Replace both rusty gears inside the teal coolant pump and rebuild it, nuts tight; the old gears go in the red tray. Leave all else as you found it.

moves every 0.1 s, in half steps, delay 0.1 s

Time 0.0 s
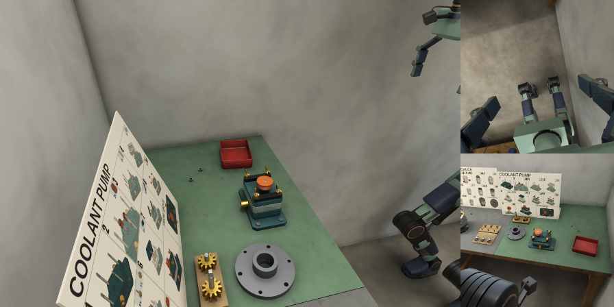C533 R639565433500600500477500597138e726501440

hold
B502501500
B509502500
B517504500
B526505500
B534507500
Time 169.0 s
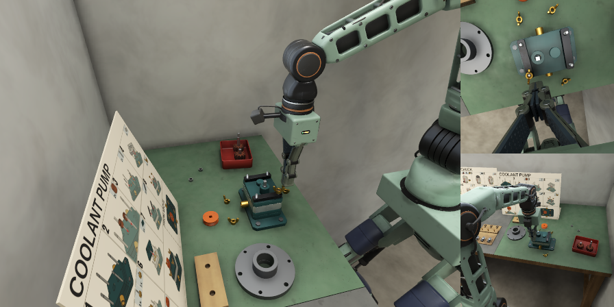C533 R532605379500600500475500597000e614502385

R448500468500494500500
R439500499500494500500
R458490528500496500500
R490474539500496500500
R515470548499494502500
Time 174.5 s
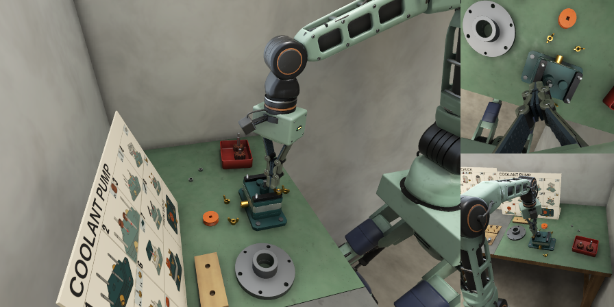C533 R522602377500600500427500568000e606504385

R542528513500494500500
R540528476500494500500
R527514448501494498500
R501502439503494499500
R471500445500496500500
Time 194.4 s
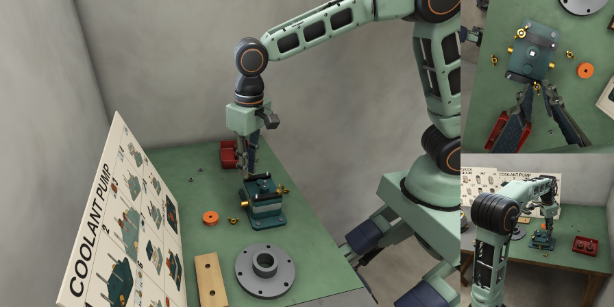C533 R508605393500600500434500425014e592510396

hold
hold
R498498499500508500500
R498498499500550500500
R498498499499594502500
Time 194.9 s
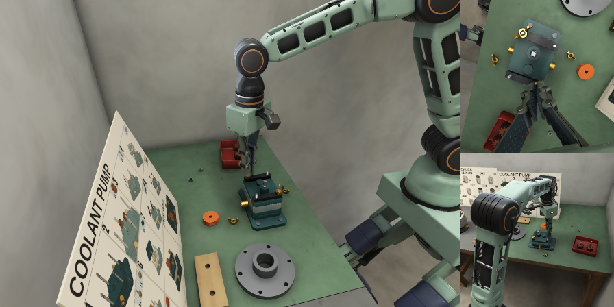C533 R508605393500600501433501426003e592510396

R498498499499614502500
R498498499500618500500
R500498500498618499500
R500498500499618502500
R500498500499618502500
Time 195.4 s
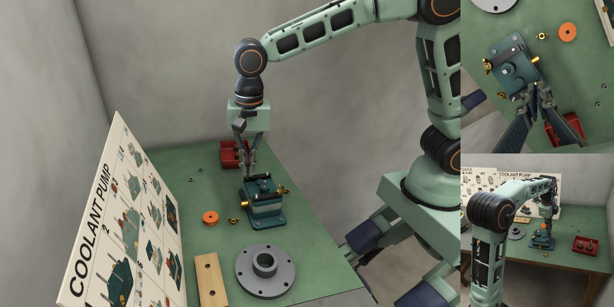C533 R508605393500600500401500516003e592510392

R500500500498616499500
R500500500498616499500
R500500500500616500500
R500500500500618500500
R500500500499618502500
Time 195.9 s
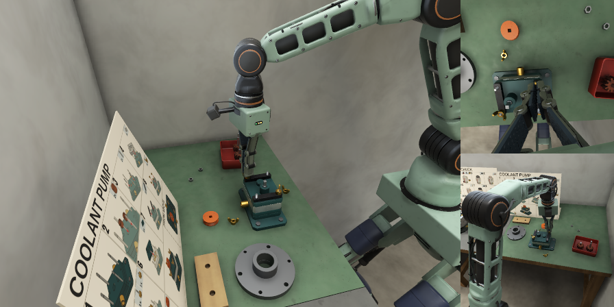C533 R508605393500600500469500595002e591510388

R500500500499616502500
R500500500500614500500
R501500498500594500500
R501500498500576500500
R501500498499568502500
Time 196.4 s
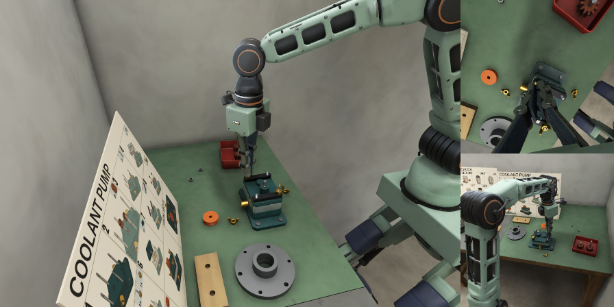C533 R508606393500600500566500575003e591511384

R501500498500566500500
R501500498500566500500
R501500498500568500500
R501500498500568500500
R501500498500564500500
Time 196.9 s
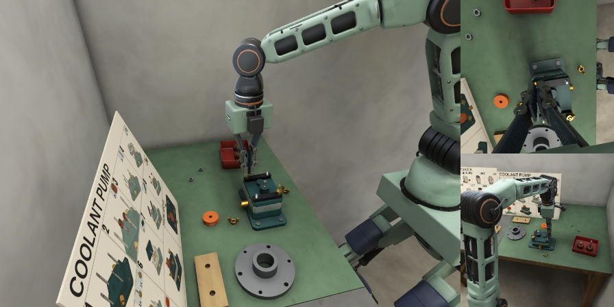C533 R508605393500600500597500525003e591511381

R501500498500542500500
hold
R499500497500508500500
hold
R501500498500512500500
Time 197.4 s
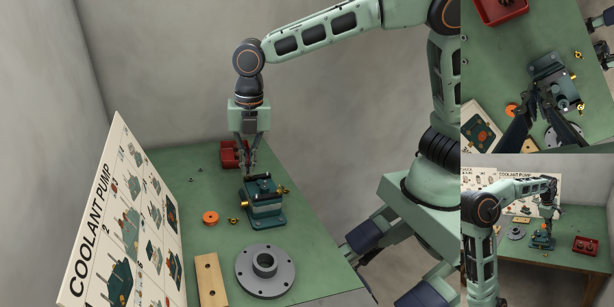C533 R508605393500600500600500498003e591511380

R501500498499534502500
R501500498499552502500
R499500497500542500500
hold
hold
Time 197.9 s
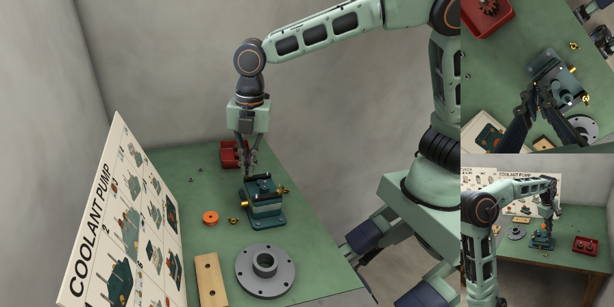C533 R508605393500600500597500475005e591511379

hold
R500500500500508500512
hold
R500500500
R500500500500502500500
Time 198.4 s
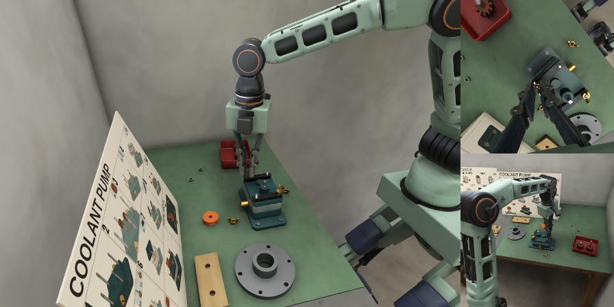C533 R508605393500600500596500472017e591511379

hold
hold
R499488502
R506478502500496500500
R537472509500474500500
R573476516500452500500
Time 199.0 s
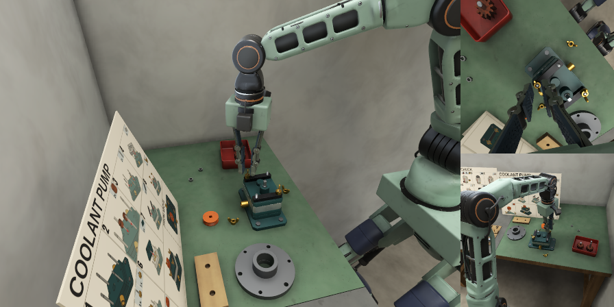C533 R508603393500600500596500472018e592511379

R598490522500442500500
R603514522500440500500
R585552518501440498500
R559582513501442498500
R531586507501442498500
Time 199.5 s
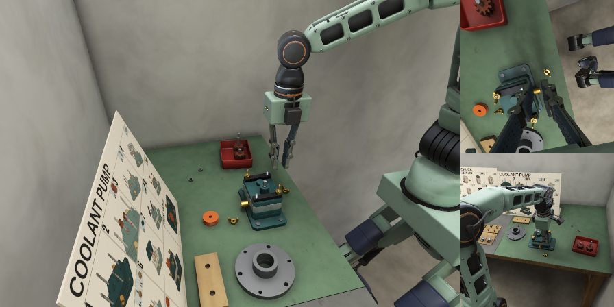C533 R532605398499600500597501524018e613502387

R514570503501444498500
R504538501501466498500
hold
hold
hold
